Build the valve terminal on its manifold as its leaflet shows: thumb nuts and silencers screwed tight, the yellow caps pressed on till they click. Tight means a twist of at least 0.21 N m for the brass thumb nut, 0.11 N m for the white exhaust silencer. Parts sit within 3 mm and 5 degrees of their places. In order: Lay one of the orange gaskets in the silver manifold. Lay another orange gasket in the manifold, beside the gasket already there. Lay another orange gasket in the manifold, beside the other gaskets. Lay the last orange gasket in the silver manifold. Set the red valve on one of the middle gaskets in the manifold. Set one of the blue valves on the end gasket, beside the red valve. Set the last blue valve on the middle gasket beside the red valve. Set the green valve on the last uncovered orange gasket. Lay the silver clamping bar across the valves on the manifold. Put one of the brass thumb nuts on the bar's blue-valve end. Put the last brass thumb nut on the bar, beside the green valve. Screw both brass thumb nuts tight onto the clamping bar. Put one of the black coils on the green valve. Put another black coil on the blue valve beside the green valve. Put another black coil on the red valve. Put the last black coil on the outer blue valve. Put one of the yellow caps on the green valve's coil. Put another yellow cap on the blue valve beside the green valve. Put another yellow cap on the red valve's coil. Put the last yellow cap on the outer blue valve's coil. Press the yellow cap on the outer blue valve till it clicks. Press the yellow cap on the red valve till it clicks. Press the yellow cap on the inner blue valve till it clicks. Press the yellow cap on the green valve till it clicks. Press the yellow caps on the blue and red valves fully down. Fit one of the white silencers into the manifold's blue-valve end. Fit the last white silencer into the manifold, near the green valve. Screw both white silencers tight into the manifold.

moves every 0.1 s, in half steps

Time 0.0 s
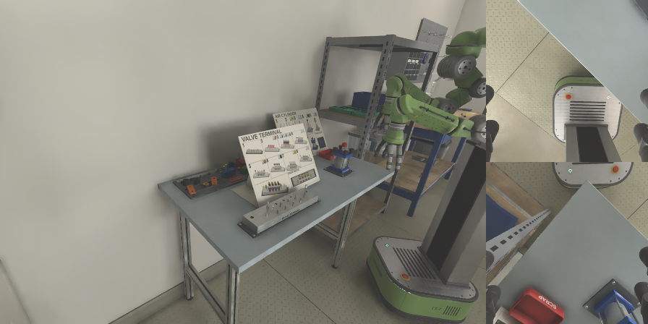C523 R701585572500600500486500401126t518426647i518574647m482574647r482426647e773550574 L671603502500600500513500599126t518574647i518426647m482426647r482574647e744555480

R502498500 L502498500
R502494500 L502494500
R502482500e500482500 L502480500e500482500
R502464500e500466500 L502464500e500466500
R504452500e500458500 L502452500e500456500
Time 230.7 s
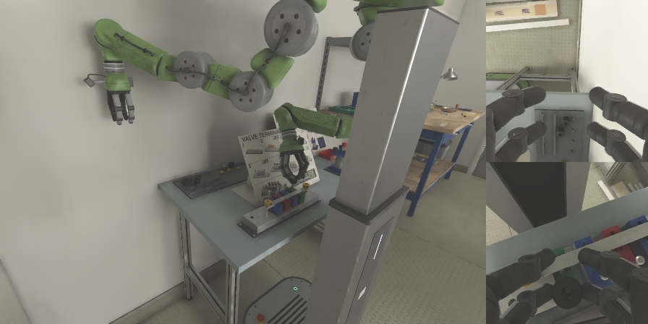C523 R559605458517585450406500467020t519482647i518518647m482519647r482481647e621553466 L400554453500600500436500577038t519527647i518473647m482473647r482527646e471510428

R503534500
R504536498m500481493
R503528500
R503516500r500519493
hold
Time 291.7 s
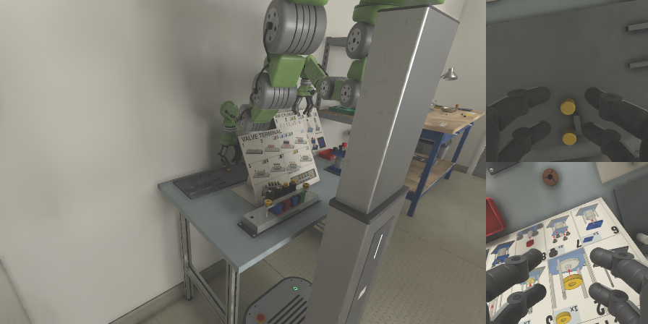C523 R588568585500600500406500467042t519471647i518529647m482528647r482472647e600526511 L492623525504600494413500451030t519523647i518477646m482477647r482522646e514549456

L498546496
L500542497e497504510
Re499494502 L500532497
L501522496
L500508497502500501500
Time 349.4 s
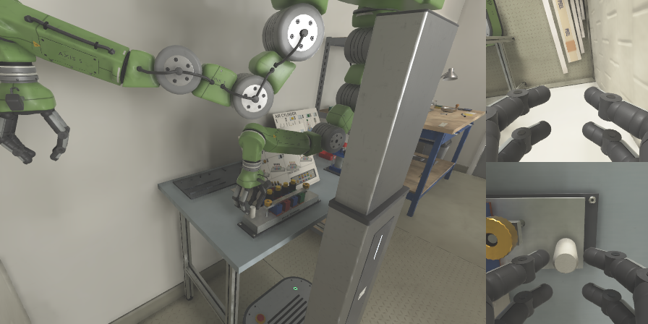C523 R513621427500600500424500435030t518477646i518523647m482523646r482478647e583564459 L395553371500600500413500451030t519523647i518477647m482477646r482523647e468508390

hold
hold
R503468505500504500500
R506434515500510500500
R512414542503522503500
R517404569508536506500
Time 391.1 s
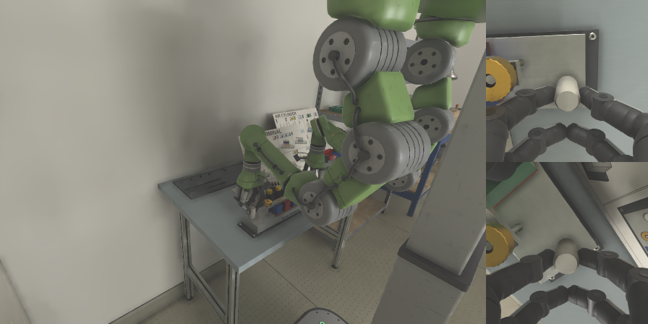C523 R580622474500600500492500600016t518484647i518516646m482506643r482495643e633581422 L513622427500600500419500441017t519516647i518484647m482493643r482507643e553571363

Rt500508497i499489496r500503499 Lt500494498i500509497m500501500r500499500
R503498500500496500500t500503499i500496499m500499500r500501500 L501498498500496500500t500498499i500503499m500501500r500499500
R502498501500486500500t500499500i500501500m500500499r500500499 L500498497500486500500t500501500i500499500m500500499r500500499
R499500507500448500500t500499500m500501500r500499500 L496498492500448500500t500501500i500499500m500499500r500501500
R497500513502408501500t500499500i500502500m500502500r500498500 L493498486500408500500t500502500i500498500m500498500r500502500
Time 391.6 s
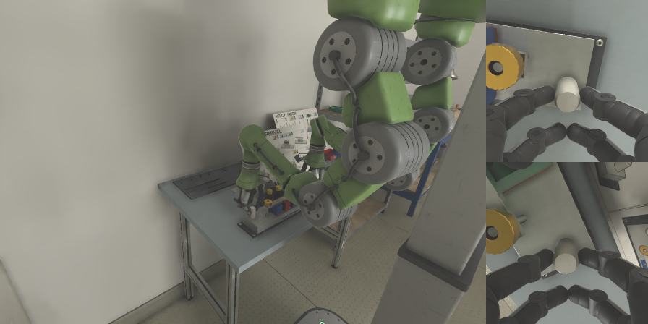C523 R580622475500600500464500593020t518481647i518518647m482508643r482493643e632581423 L513622426500600500439500421020t519518647i518482647m482492644r482508643e553572363

R493498512502390501500t500498500i500502500m500502500r500498500 L493500484500390500500t500502500i500498500m500497500r500503500
R490498510500388500500t500496500i500504500m500507501r500493501 L496500483500388500500t500504500i500496500m500492501r500507501
R488500508500386500500t500497499m500509502r500490502 L498498483500386500500t500503500m500490502r500509502
R485500506500386500500m500510503r500490503 L502500481500386500500i500498499m500491502r500509502
R483498502500386500500m500507502r500492502 L507500482500388500500m500493502r500507502
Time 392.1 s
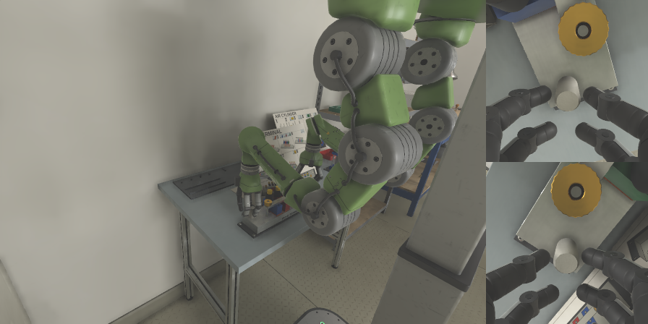C523 R576622478500600500401500513027t518478646i518521647m482518646r482483645e629579425 L512622422500600500541500409028t519522647i518478647m482482645r482517645e554576361

R484498497502386501500m500505501r500495502 L511498483500386500500r500505501
R487498494502386501500r500497501 L514498486500386500500m500497501r500503501
R488498493500394500500r500498501e499484502 L516500490500396500500e505508494
R492498494500436500500 L509500495500436500500
L503500497500478500500
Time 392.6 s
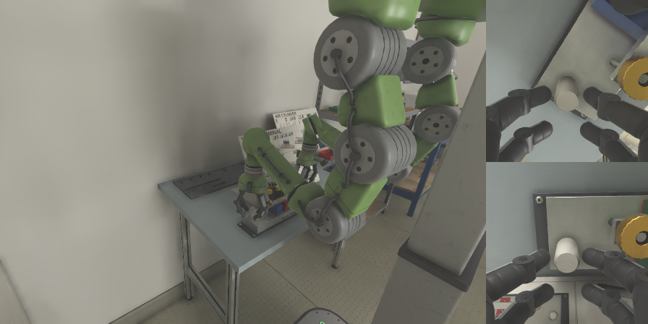C523 R573622477500600500424500435028t518478646i518522647m482521646r482479647e628576426 L515622420500600500595500469028t519522647i518478646m482479646r482521646e556578358

R501500498500498500500
L501498498500500500500
hold
Rt500502501i500497500m500498501r500503500 Lt500496500i500502500m500502500r500498500
Rt500504501i500494500m500496501r500505500 Lt500494500i500505500m500505500r500495500
Rt500505500m500496500r500505500
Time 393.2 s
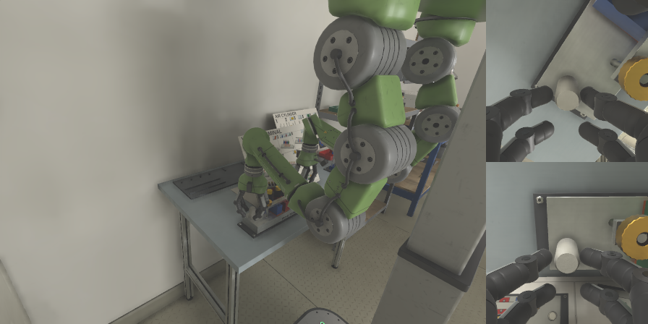C523 R573622477500600500424500435022t518480647i518519647m482519647r482482647e628576426 L515622419500600500595500469022t519518647i518481646m482481647r482518646e556578358

Rt500506500i500495500m500494500r500505500 L501500498500502500500t500496500i500505500m500505500r500495500
Rt500504498i500494498m500494498r500505498 Lt500498499i500501500m500501500r500499500
R503500500500504500500t500512494i500481491m500482492r500517492 L501498498500504500500t500489496i500513495m500512495r500488495
R503500500500514500500t500520490i500470484m500473485r500527485 L500498500500514500500t500481491i500525488m500523488r500477488
R507498504502552501500t500518491i500471485m500478488r500522488 L495500503500552500500t500479490i500530485m500526486r500474486
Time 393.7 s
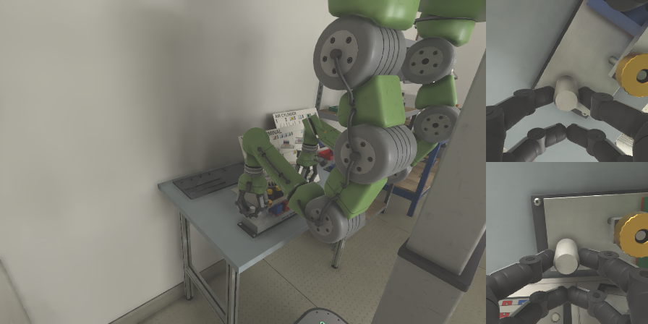C523 R573622477500600500421500439016t518484646i518516646m482506642r482494642e628576426 L514622419500600500593500464017t519515647i518483646m482493642r482507642e556578358

R513496506502592501500t500519491i500471485r500517491 L489498507500592500500t500481491i500527487m500516492r500484492
R517498504500610500500 L488498511500610500500
R518498500500614500500i500470485m500483491r500517491 L491498514502612501500t500482492i500526488m500513494r500487494
R518496497500612500500 L496498515502612501500i500525489m500513494r500487494
R518496494500612500500 L499498517500612500500t500483493i500523490m500512495r500488495
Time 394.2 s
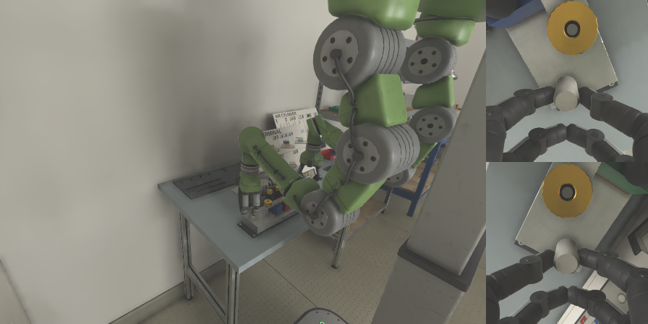C523 R578622477500600500409500542015t518484646i518516646m482506642r482495642e630578424 L511622423500600500511500401016t519515646i518483646m482494642r482505642e554576361

R516498490500612500500 L502498517500612500500t500484493m500511495r500489495
R513498487500614500500 L507498516502614501500t500485494i500521492m500510496r500490496
R510496485499614502500i500472485m500484491r500516491 L511498515502614501500i500520492m500509496r500492496
R508496484499604502500 L512498510500604500500t500486495i500519493m500508497r500493497
R506498489500564500500 L509498505500564500500t500487495i500518493m500507497r500494497
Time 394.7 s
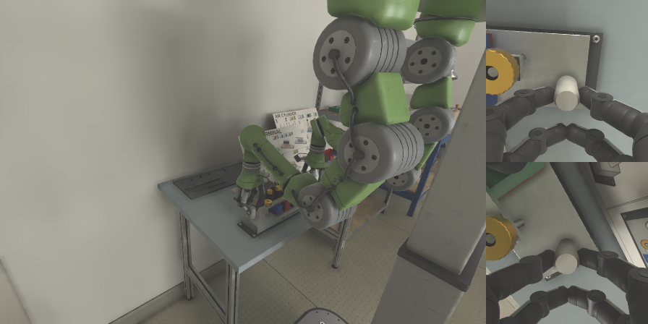C523 R580622474500600500482500598015t518484646i518516646m482506642r482495642e633580422 L513622427500600500425500434016t519515647i518483646m482494643r482506643e553573363

R503496497500522500500 L504498501500522500500t500488496i500516494m500505498r500495498
R501496498 Lt500489496i500515495m500504499r500497499
Lt500490496i500513495m500502499r500498499
Lt500492497i500512496m500501500r500499500
Lt500493497i500510496m500499500r500501500
L504498498i500509497m500498500r500502500
R503494500 Lt500494497i500508497m500498500r500502500
L503498497t500492497i500510497m500500499r500499500
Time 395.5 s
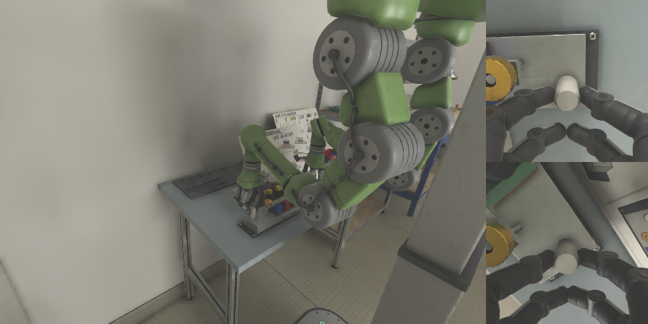C523 R580622474501600500491500600015t518484646i518516646m482506642r482495642e633580422 L513622427500600500419500441018t519516647i518483646m482492644r482508643e553573363

Lt500489496i500513495m500505498r500495498
Lt500486494i500519492m500510496r500490496
Lt500486494i500520492
Rt500510496i500485494m500492496r500508496 Lt500493497i500510496m500504498r500496498
R503494500502496501500t500499500i500499500m500499500r500501500 L503498497500496500500t500501500i500499500m500498500r500501500
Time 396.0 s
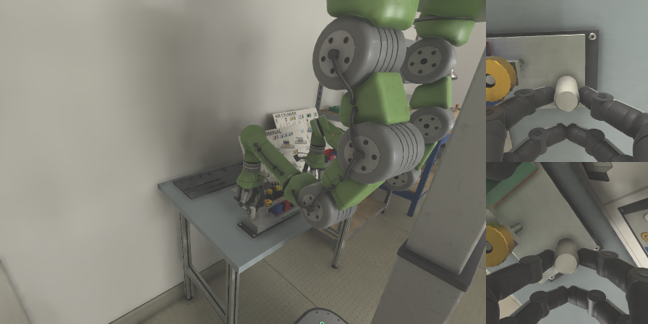C523 R580622474501600500491500600016t518483646i518516646m482506642r482495642e633580422 L513622427500600500420500441017t519516647i518483646m482494643r482506643e553573363

R500494503500470500500i500501500m500501500r500499500 L499498494500468500500m500497500r500502500
R498496509500426500500t500499500i500502500m500501500r500499500 L496498489500426500500t500502500i500498500m500497500r500503500
R495498512499396502500t500499500i500502500m500502500r500498500 L494498485500398500500t500502500i500498500m500497500r500503500
R493500512499386502500t500498500i500502500m500502500r500498500 L493498484500388500500t500503500i500497500m500497501r500504501
R488500511500386500500i500502500m500502500r500498500 L496500483500386500500t500503500i500497500m500494501r500507501
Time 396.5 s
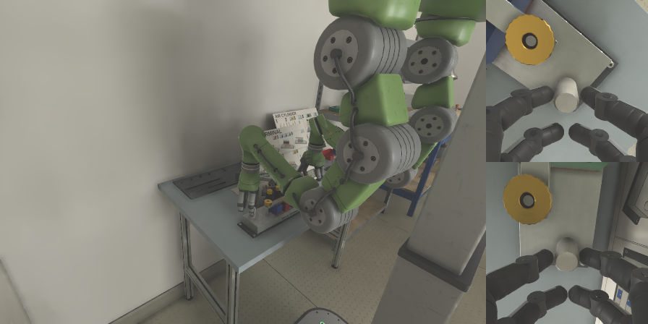C523 R579621477500600500421500562023t518480646i518519647m482509642r482492642e631579424 L512622424500600500488500401024t519520647i518480647m482490643r482510643e554575362

R485500509500386500500t500500499 L500500482500386500500i500498500m500493502r500508502
R485500503500386500500t500500499m500506502r500493502 L504500483500386500500m500492502r500508502
R486498499502388501500t500499500i500501500m500509503r500491503 L510500482500388500500m500493502r500506502
R485498496502388501500i500501500m500509503r500490503 L513498485500386500500m500495502r500504502
R485498493500388500500m500507502r500493502 L515498489500386500500r500503501
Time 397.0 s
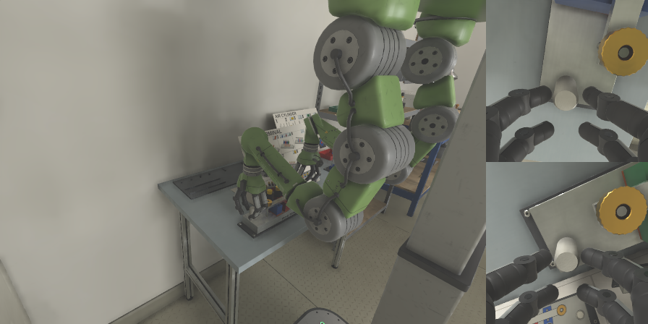C523 R574621477500600500409500460025t518479646i518521647m482518645r482483645e629577426 L514622420500600500582500443027t519521647i518478647m482480646r482520646e556578359

R489500491500412500500t500499501r500495502 L512498492500414500500m500498501
R497500495500458500500m500503501r500497501 L507500495500458500500
hold
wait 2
L501498498
hold
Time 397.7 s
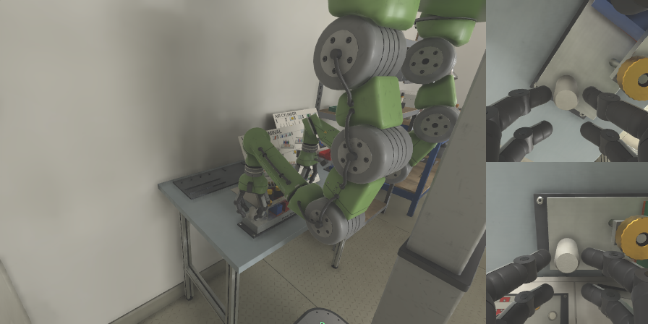C523 R573622477500600500424500435027t518478647i518521647m482521646r482479646e628576426 L515622419500600500595500470027t519521647i518478647m482479647r482521646e556579358

hold
R500500500
hold
R501500498
hold
Rt500503500i500497500m500498500r500503500 Lt500497500i500503500m500503500r500498500
Rt500505500i500494500m500495500r500505500 Lt500495500i500505500m500505500r500495500
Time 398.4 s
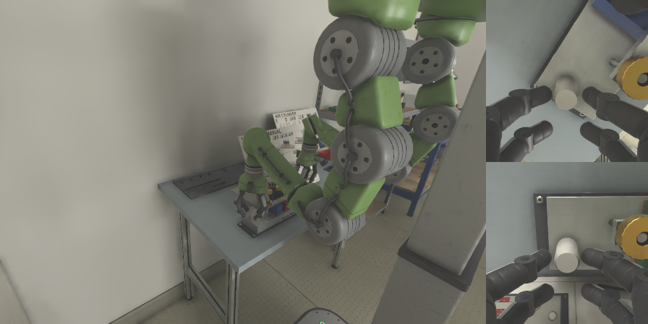C523 R573622477500600500424500435024t518480647i518520647m482520646r482480646e628576426 L515622419500600500595500469025t519520647i518479647m482480647r482520646e556579358

Rt500505500 Lt500495500
Rt500505500i500495500m500495500r500505500 L500500500500502500500t500495500i500505500m500505500r500495500
Rt500505498i500491497m500494498r500507498 Lt500495498i500508497m500507497r500493498
R501498498502504501500t500515493i500477489m500480491r500520491 L500498500500504500500t500484493i500523490m500521490r500479491
R503500500502514501500t500523488i500466481m500471484r500529484 L500498500500514500500t500476487i500534481m500531482r500469482
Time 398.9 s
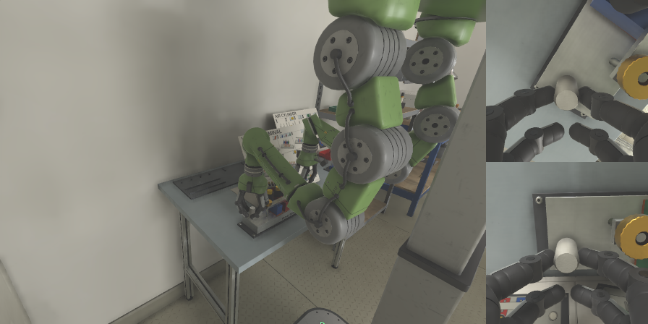C523 R573622477500600500422500437016t518484646i518516647m482507642r482494643e628576426 L515622419500600500594500466016t519515646i518483646m482494642r482506643e556579358

R509498502500552500500t500520491i500471485m500480489r500520489 L495498503500552500500t500479490i500530485m500522488r500478488
R515498504500592500500i500472487m500485493r500515493 L489498507502592501500i500529487m500516493r500484492
R517498504500610500500t501518492i500473488m500487494r500513494 L490498510502610501500t500482492i500527488m500514494r500486493
R518498500500612500500i500474488m500488494r500512494 L491498514500614500500i500525488m500513494r500487493
R517498496500612500500t501516494i500475489m500489495r500511495 L496498515500612500500t500484493i500524489m500512494r500488494
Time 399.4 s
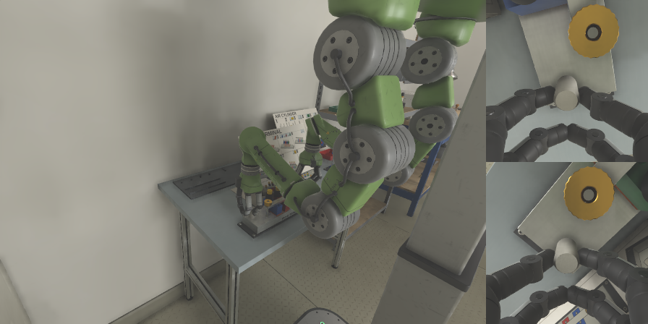C523 R577622478500600500402500521016t518484646i518516647m482506642r482495642e629578425 L512622422500600500532500405016t519515646i518484646m482495642r482506643e555577360

R518498491500614500500i500477489m500490495r500510495 L500498516500612500500t500485494i500522490m500510495r500489495
R516498487500614500500t500515494i500478491m500491496r500509496 L504498517500614500500i500521491m500509496r500491496
R514498486500612500500t500514494i500479491m500492496r500508496 L507498516501614498500t500486495i500520492m500508497e495484506
R510498485500612500500t500513495i500481493m500494498r500506498 L513498513501612498500i500519492m500507497r500492496
R506498484500604500500t500512495i500483493m500496498r500504498 L514498511500604500500t499487495i500517493m500506497r500493497
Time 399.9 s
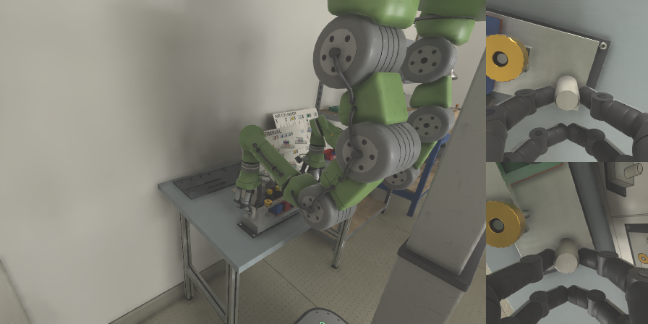C523 R580622475501600500463500593016t518484647i518516647m482506643r482494643e632580422 L512622426500600500439500420016t519516647i518484646m482495643r482506643e553574363

R505498488500566500500t500511496i500484494m500497499 L511498506500566500500t500489495i500515494m500504498r500495498
Rt500510496i500485494m500497499r500503499 L506498499t500490496i500513495m500502499r500497499
Rm500498499r500502499 Lt500491496i500512495r500498499
Rt500509497i500486495 Lt500491497i500512496m500501500
Rt500507497i500490496m500499499r500501499 Lt500493497i500509497r500499499
R501498498502498501500t500502499i500496499m500499500r500501500 L503498497500496500500t500498499i500503499m500501500r500499500
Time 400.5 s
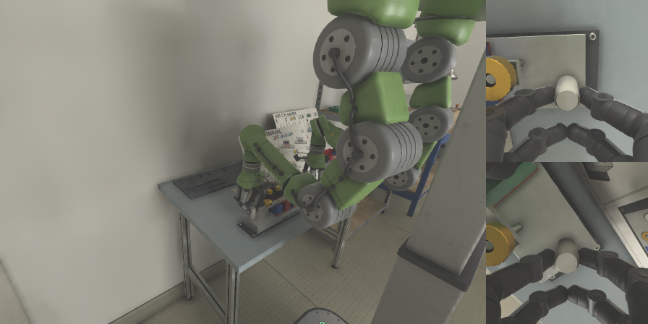C523 R580622474501600500491500600017t518484647i518516647m482507643r482493643e633580422 L513622427500600500419500441017t519516647i518483647m482494643r482507643e553573363

R502498501502488501500t500499500i500501500m500501500r500499500 L501498496500486500500t500501500i500499500m500500499r500501500
R499498507500448500500t500499500i500501500 L496498492500448500500t500501500i500499500m500499500
R495498512500406500500t500498500i500502500m500502500r500498500 L493498486500408500500t500501500i500498500m500498500r500502500
R493500512500390500500t500498500i500502500m500503500r500497500 L493500484500390500500t500502500i500498500m500497500r500502500
R490500512500386500500t500496500i500505500m500507501r500492501 L496500483500386500500t500504500i500495500m500492501r500507501
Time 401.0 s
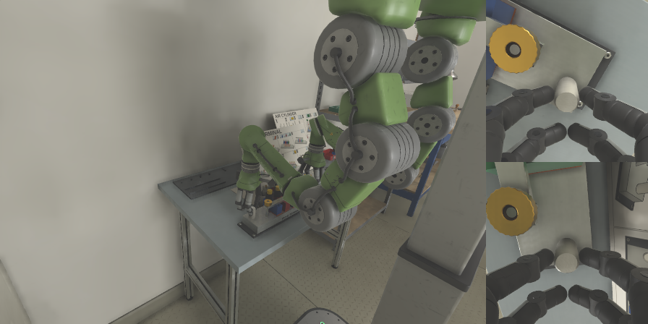C523 R579622476500600500436500577022t518481647i518519647m482509643r482491643e631580423 L512622425500600500467500406022t518518647i518481647m482492643r482509644e553575362

R488498508500386500500t500497499i500503499m500509502r500490502 L500500482500386500500i500496500m500490502r500509502
R485498506500386500500m500509502r500491502 L502500481500386500500i500498500m500490503r500509502
R483498502500388500500m500507502r500493502 L507498482500386500500i500501500m500493503r500507502
R484498497500388500500m500505502 L511498483500388500500m500495502
R487500494500386500500r500497501 L514500486500388500500i500501500r500503501
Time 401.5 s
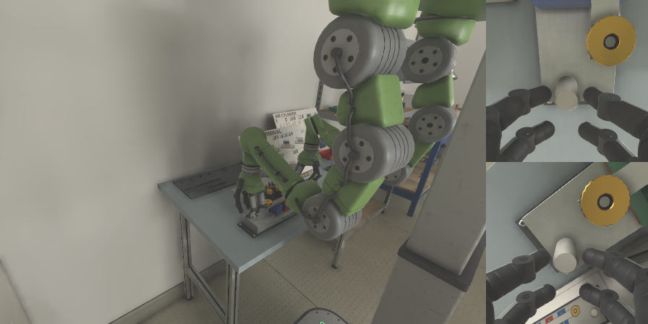C523 R575622477500600500402500480028t518478646i518522646m482520646r482480646e629578426 L513622421500600500568500427028t518522647i518478647m482480647r482520646e555578359

R488500493500394500500t500501501 L516500490500394500500
R492498494502436501500 L509498495500434500500
R498498496502478501500
hold
L501500498500500500500
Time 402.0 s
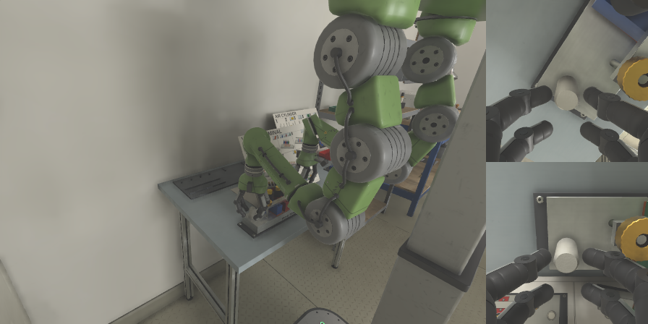C523 R573622476500600501425501434027t518479647i518522646m482521647r482479646e629577426 L515622419500600500595500469027t518522647i518479647m482479647r482521647e556579358

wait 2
Rt500504500i500498500m500497500r500502500 Lt500496500i500503500m500503500r500497500
Rt500506500i500495500m500495500r500504500 Lt500494500i500506500m500505500r500495500
Rt500506500m500495500 Lt500494500m500505500
Rt500501500i500495500m500495500r500504500 Lt500494500i500506500m500505500r500495500
Ri500495500m500495500r500504500 Lt500499500i500501500m500505500r500495500
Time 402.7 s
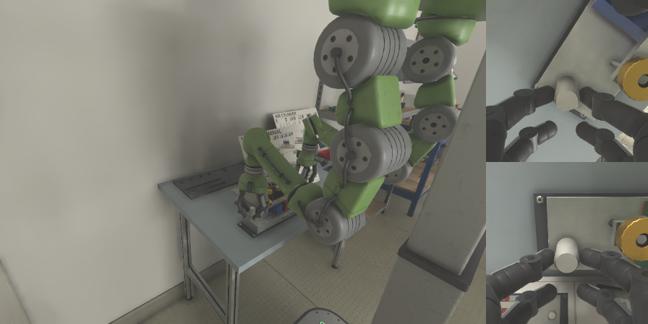C523 R573622477500600501424500435019t518483647i518518647m482516647r482483646e629577426 L515622420500600500595500469019t518517647i518482647m482484647r482516647e556579358

Rt500500499i500501500m500495500r500504500 Lt500500499m500505500r500495500
Ri500501500m500495500r500504500 Lm500506500r500495500
Rm500495499r500504500 Li500501499m500506500r500495500
Rm500494500r500504501 Lm500506500r500495500
Rm500495500r500504500 Lm500506500r500495500
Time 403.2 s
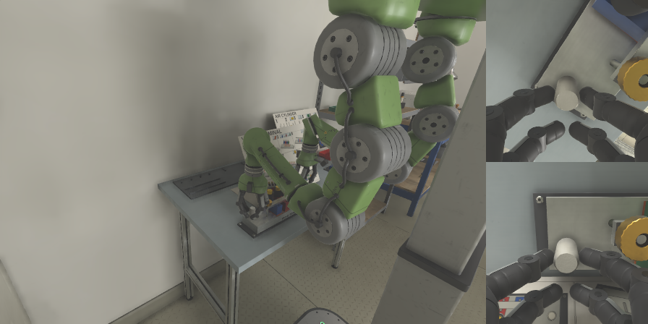C523 R573622476500600501424500435021t518482647i518519647m482510646r482488646e629577426 L515622420500600500595500469020t518518647i518482647m482491647r482510647e556579358

Rm500495500r500505500 Li500502500m500502500
Rr500506500 Lt500486495i500521492m500518490r500482491
Lt500474487i500537479m500534476r500467477
Rt500507497i500489496m500490495r500509495 Lt500466479i500547466m500543462r500458463
Rt500521491i500471486m500472483r500526483 Li500546467m500542464r500459465
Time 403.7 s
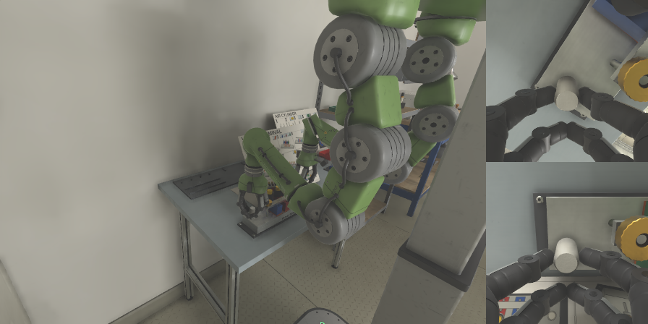C523 R573622477500600501424500435019t518483647i518518647m482506647r482493647e629577426 L515622420500600500595500469015t519515646i518484646m482496645r482505645e556579358

Rt500531482i500457472m500459467r500540468 Lt500467480i500546467m500542465r500459466
R503498500500506500500t500533480i500455469m500457463r500542465 L500496497500506500500t500472485i500541475m500536473r500465474
R506498502499538502500t500533480 L496496499500540500500t500478490i500533482m500529481r500472482
R512496505499574502500t500532481m500458464 L492498504500574500500t500485494i500525489m500521488r500480489
R513496503500590500500 L489498507500588500500t500481491i500529485m500526484r500475485
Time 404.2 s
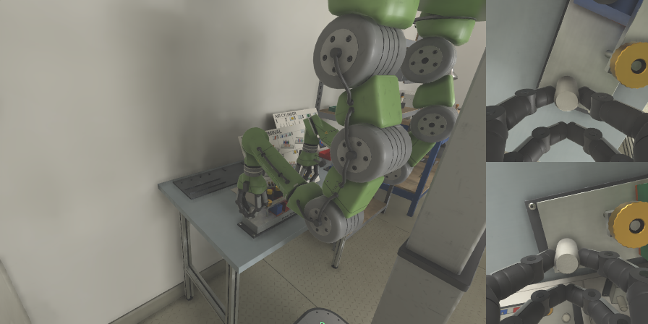C523 R574622477500600500413500451015t518485645i518516646m482503645r482494645e629577426 L514622420500600500587500450015t519515646i518484646m482496645r482505645e556578358

R514496501501592498500i500455469 L491498508500592500500t500477489i500534482m500530481r500471481
R516496500500592500500 L494498511500592500500t500474486i500538478m500534476r500466477
R515496497500594500500 L497498510500594500500t499471484i500541474m500537472r500463473
R514496496500592500500 L498498512501592498500t499468481i500545469m500540467r500460468
R512496495500586500500 L501498511500586500500t500467480i500546467m500542465r500459466
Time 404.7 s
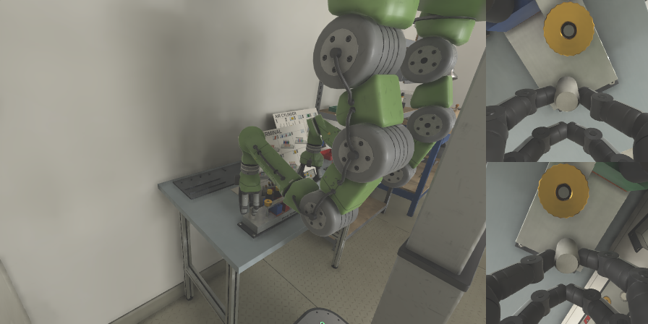C523 R578622477500600500410500545015t518485645i518516646m482503645r482494645e631579424 L512622423500600500509500400015t518515646i518484646m482496645r482505645e554577361

R509496495500554500500 L501496506502554501500
hold
L501496498500502500500t500470483i500543472m500538470r500462471
Lt499468480i500546467m500541465r500459466
hold
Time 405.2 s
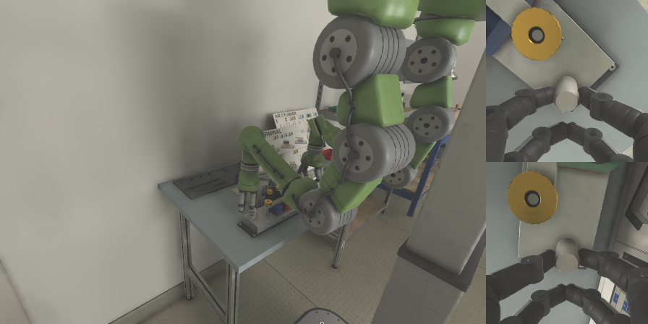C523 R579622476500600500424500565015t518485645i518516646m482503645r482494645e631580423 L512622424500600500485500401015t519515646i518484646m482496645r482505645e553576362

R501496498500508500500 L503498500500508500500
R505496494500546500500 L503496505500546500500
R509496489499578502500 L505496509500580500500t500470483i500544471m500539469r500461470e496486505
R506496492499560502500 L505496507500560500500t500475487i500537478m500533477r500467477e497488503
L503496503t500478490i501534482m500529481r500471482e499496502
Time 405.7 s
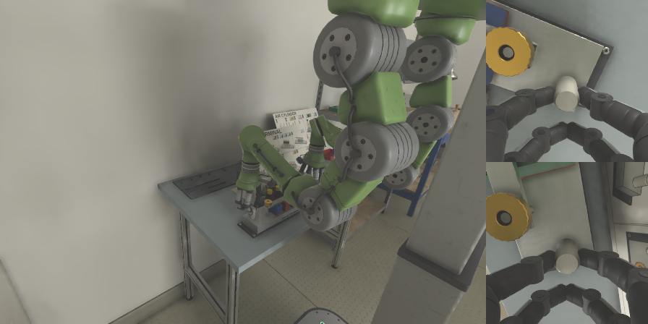C523 R580622475500600500455500589014t517485645i518516646m482503645r482494645e632580422 L512622426500600500447500415015t519515646i518484646m482496645r482505645e553574362

R503496500 Lt499475487i501538478m500533477r500467477e499500502
Lt499471484i501542473m500537472r500463472
L503498497500502500500t499468481i501545469m500540467r500460468
Lt499467480i501546467m500542465r500458466
L504498501500522500500i501546467
L509498505500560500500i501547467
